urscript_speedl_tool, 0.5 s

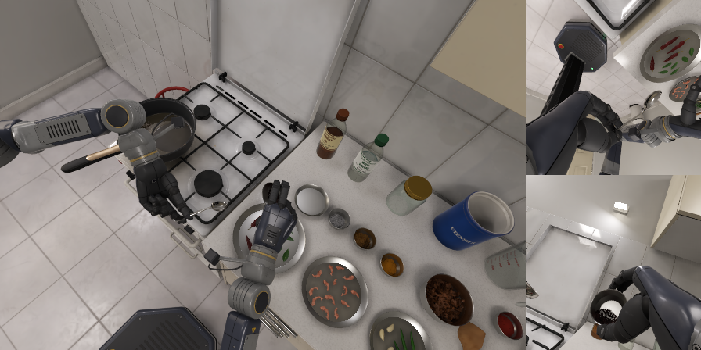R 75 629 300, 16 47 87, 31 -86 40, 56, tips 15 8 125, 24 79 125, 6 78 125, -10 42 56, -22 41 51. L -122 589 228, 66 6 -75, 22 -97 12, 0, tips 15 -39 124, 23 -54 125, 6 -51 126, -10 -43 56, -22 -42 51. Camera 815, 7 87 49, 100 -8 0

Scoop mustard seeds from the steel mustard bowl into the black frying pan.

speedl(in_tool([0.051, -0.004, 0.017, -0.28, 0.05, -0.45]), a=5) # right
rq_move(145) # right
set_thumb([0.000, 0.000, 0.000]) # right
set_index([0.000, 0.000, 0.000]) # right
set_middle([0.000, 0.000, 0.000]) # right
set_ring([0.000, 0.000, 0.000]) # right
set_little([0.000, 0.000, 0.000]) # right
speedl(in_tool([0.026, 0.006, 0.032, 0.11, 0.05, 0.20]), a=5) # left
rq_move(255) # left
set_thumb([0.000, 0.000, 0.000]) # left
set_index([0.000, 0.000, 0.000]) # left
set_middle([0.000, 0.000, 0.000]) # left
set_ring([0.000, 0.000, 0.000]) # left
set_little([0.000, 0.000, 0.000]) # left
